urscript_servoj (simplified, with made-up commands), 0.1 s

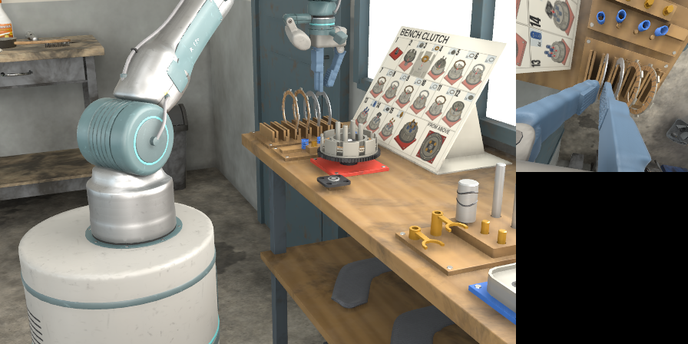R joints -26 45 58 1 77 -53, 652 307 120, 0 2 -100, -98 20 1, 7. Torso joints 84. Base. Camera -291 -1059 437, 46 83 -31, 87 -49 -3
servoj([-0.4522, 0.7782, 1.0115, 0.0177, 1.3422, -0.9248])
rq_move(236)
set_torso([0.084])
set_base([0.000, 0.000, 0.0000])

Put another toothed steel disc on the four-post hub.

servoj([-0.4512, 0.7838, 1.0453, 0.0179, 1.3021, -0.9262])
rq_move(231)
